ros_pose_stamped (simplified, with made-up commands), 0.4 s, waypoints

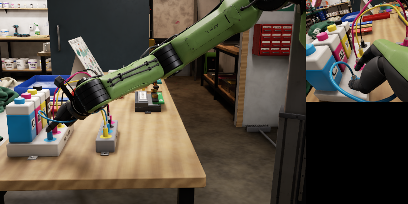R 316 -713 84, 22 -69 -70, -94 -35 5, 13, tips 16 27 124, 16 68 125, 7 43 68, -10 41 62. Base. Camera 1031 -63 388, -88 -41 -24, -42 91 1
pose: {position: {x: 0.3156, y: -0.7131, z: 0.0840}, orientation: {x: 0.762, y: -0.516, z: 0.306, w: 0.242}}
gripper: {position: 0.0127}
thumb: {thumb_x: 0.0158, thumb_y: 0.0275, thumb_z: 0.1241}
index: {index_x: 0.0158, index_y: 0.0676, index_z: 0.1253}
middle: {middle_x: 0.0065, middle_y: 0.0428, middle_z: 0.0679}
ring: {ring_x: -0.0100, ring_y: 0.0410, ring_z: 0.0616}
base: {forward: 0.0000, left: 0.0000, turn_left: 0.000}

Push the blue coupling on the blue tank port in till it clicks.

pose: {position: {x: 0.3188, y: -0.6540, z: 0.1441}, orientation: {x: 0.824, y: -0.403, z: 0.288, w: 0.275}}
gripper: {position: 0.0337}
thumb: {thumb_x: 0.0153, thumb_y: 0.0132, thumb_z: 0.1245}
index: {index_x: 0.0150, index_y: 0.0806, index_z: 0.1254}
middle: {middle_x: 0.0065, middle_y: 0.0437, middle_z: 0.0747}
ring: {ring_x: -0.0100, ring_y: 0.0402, ring_z: 0.0659}
